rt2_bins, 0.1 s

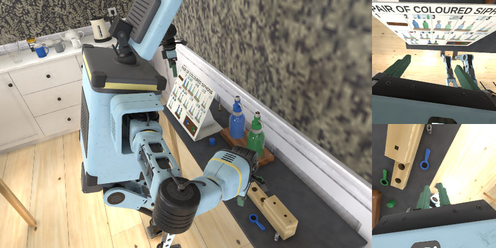R 293 -465 144, 0 -1 -100, -78 -62 1, 20. L 353 301 331, 0 1 -100, -19 -98 -1, 110. Base. Camera -45 -936 941, 26 75 -61, 91 -40 -11

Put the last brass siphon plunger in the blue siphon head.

0 128 128 128 128 128 128 208 128 128 128 128 128 128 0 146 136 128
